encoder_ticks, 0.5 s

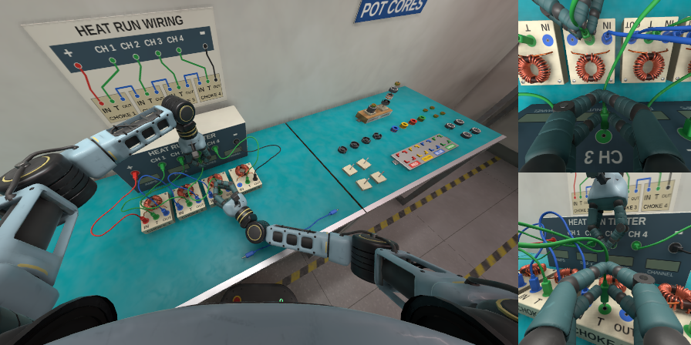R joints 30 12 -84 79 93 36 32, 472 151 87, 74 68 4, 68 -74 3, 0, tips 19 -2 131, 19 7 132, -19 11 130, -19 -11 130. L joints 73 37 -77 73 77 -89 -32, 561 226 125, -2 -1 -100, -40 92 0, 0, tips 18 1 130, 19 -7 132, -19 -11 130, -19 11 130. Torso joints 737. Base. Head 0 53. Camera 129 1 629, 60 0 -80, 0 -100 0
2391,2186,1089,2949,3107,2452,2412,0,19,-2,131,19,7,132,-19,11,130,-19,-11,130,2880,2467,1169,2878,2929,1037,1687,0,18,1,130,19,-7,132,-19,-11,130,-19,11,130,737,0,0,2048,2047,2648

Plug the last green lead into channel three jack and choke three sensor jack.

2393,2184,1086,2939,3098,2454,2426,0,19,35,97,19,-42,74,-19,-36,81,-19,37,81,2886,2440,1172,2825,2940,1027,1672,0,18,-34,98,19,42,77,-19,36,82,-19,-36,82,737,0,0,2048,2046,2647
